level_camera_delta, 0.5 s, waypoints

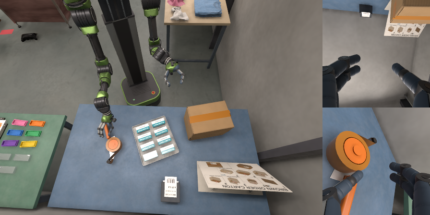R -422 1015 265, -13 43 -89, -40 -85 -34, 50, tips 0 -34 146, 12 33 147, -12 33 147. L 67 774 530, 12 13 -98, 99 -6 12, 60, tips 0 39 145, 12 -38 146, -12 -38 147. Base. Camera 1910, -2 91 42, 100 3 0

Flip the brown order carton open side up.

R523483513448469555499t500500500i500500500 L504511484487511468501t500501500i500499500m500499500 B500500500
